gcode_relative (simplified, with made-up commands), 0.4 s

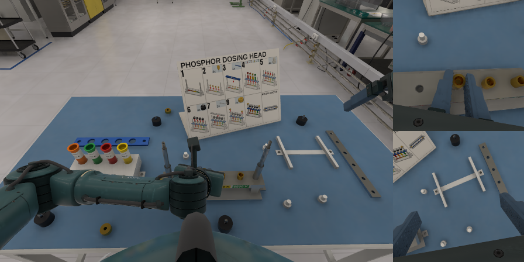R 432 -399 301, 49 -9 -87, -17 -99 0, 110. L 403 -21 101, 69 -17 -70, -24 -97 0, 17. Base. Head 0 45. Camera 111 0 549, 71 0 -70, 0 -100 0

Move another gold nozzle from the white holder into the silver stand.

T2 G91 G1 X0.4 Y0.1 Z-22.7 A0.0 B0.0 C0.0 S0.0
